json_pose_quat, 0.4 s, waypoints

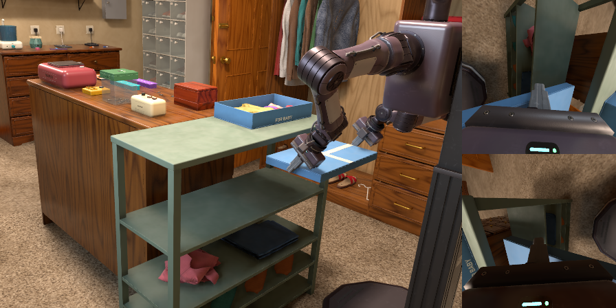R 330 -133 838, 58 -3 -81, -81 0 -58, 0. L 334 270 838, 59 3 -81, 81 -1 59, 0. Base. Camera -475 1421 1362, 65 -68 -33, -71 -70 5
{"right": {"position": [0.330, -0.133, 0.838], "rotation": [0.206, -0.670, 0.676, -0.228], "gripper": 0.000}, "left": {"position": [0.334, 0.270, 0.838], "rotation": [0.207, 0.672, 0.672, 0.232], "gripper": 0.000}, "base": [0.000, 0.000, 0.000]}

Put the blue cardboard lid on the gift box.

{"right": {"position": [0.331, -0.129, 0.878], "rotation": [0.209, -0.669, 0.677, -0.226]}, "left": {"position": [0.334, 0.262, 0.879], "rotation": [0.213, 0.671, 0.673, 0.227]}}
